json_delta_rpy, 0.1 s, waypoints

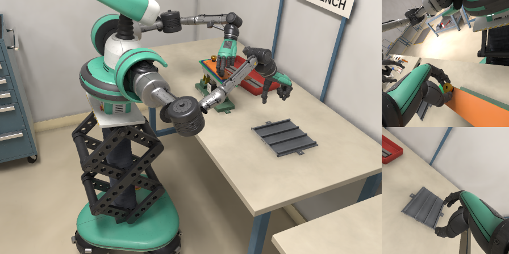R 491 -410 1074, 1 0 -100, 100 -1 1, 65, tips 15 6 125, 24 86 126, 6 87 125, -10 40 66, -21 39 59. L 450 -85 1042, 0 0 -100, 67 74 0, 20, tips 15 -28 124, 25 -63 126, 6 -62 125, -10 -42 55, -22 -42 51. Base. Camera -279 -1309 1750, 35 73 -58, 91 -41 2

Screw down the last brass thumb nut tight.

{"right": {"position": {"x": -0.6, "y": 1.0, "z": 0.6}, "rotation": {"roll": -0.1, "pitch": 0.0, "yaw": 0.1}, "thumb": {"thumb_x": 0.1, "thumb_y": -0.6, "thumb_z": 0.0}, "index": {"index_x": 0.0, "index_y": 0.2, "index_z": 0.0}, "middle": {"middle_x": 0.0, "middle_y": 0.2, "middle_z": 0.0}, "ring": {"ring_x": 0.0, "ring_y": 0.0, "ring_z": 0.1}, "little": {"little_x": 0.1, "little_y": 0.1, "little_z": -0.7}}, "left": {"position": {"x": -0.6, "y": 0.6, "z": 0.7}, "rotation": {"roll": 0.1, "pitch": -0.1, "yaw": -17.9}, "grip": 0.06, "thumb": {"thumb_x": 0.9, "thumb_y": -10.1, "thumb_z": -2.5}, "index": {"index_x": -1.9, "index_y": 8.0, "index_z": -2.2}, "middle": {"middle_x": 0.0, "middle_y": 4.8, "middle_z": -1.9}, "ring": {"ring_x": 0.6, "ring_y": 0.8, "ring_z": 0.9}, "little": {"little_x": 0.7, "little_y": 1.1, "little_z": 1.7}}, "base": {"forward": 0.6, "left": 0.0, "turn_left": 0.0}}
